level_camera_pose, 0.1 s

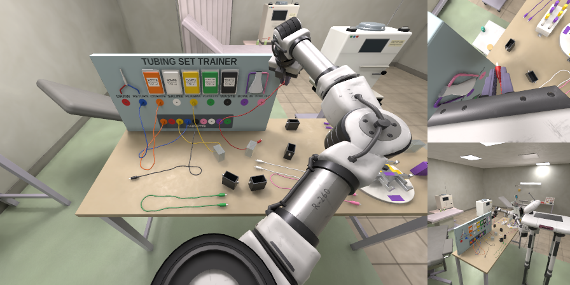R 299 281 645, 37 82 44, 73 3 -68, 11. Base. Head 0 45. Camera 625, 0 71 71, 100 0 0
R575570411537582544573503432011 B500500500 E500500

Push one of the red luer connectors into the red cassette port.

R576554412533574559578513439000 E501500
